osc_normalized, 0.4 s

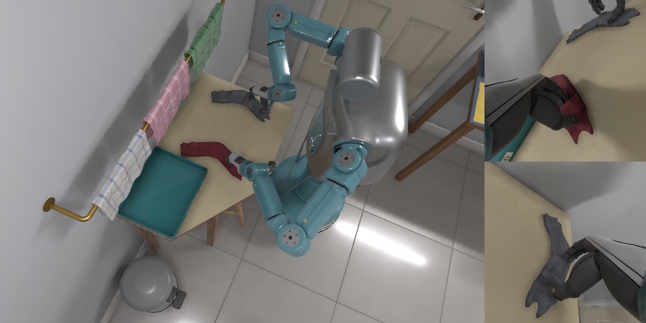R 387 -132 847, -1 1 -100, 75 -66 -1, 67, tips 15 6 124, 21 88 126, 4 89 125. L 436 171 818, 3 -3 -100, -75 66 -4, 30, tips 15 -27 124, 21 -73 125, 4 -71 125. Base. Camera 464 761 2213, -3 -41 -91, -99 -14 10

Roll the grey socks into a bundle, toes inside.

[-0.086, 0.076, -0.023, -0.102, -0.108, -0.001, -0.41, 0.000, 0.000, 0.000, 0.000, 0.000, 0.000, 0.000, 0.000, 0.000, 0.000, 0.000, 0.000, 0.000, 0.000, 0.000, 0.36, 0.000, 0.000, 0.000, 0.000, 0.000, 0.000, 0.000, 0.000, 0.000, 0.000, 0.000, 0.000]
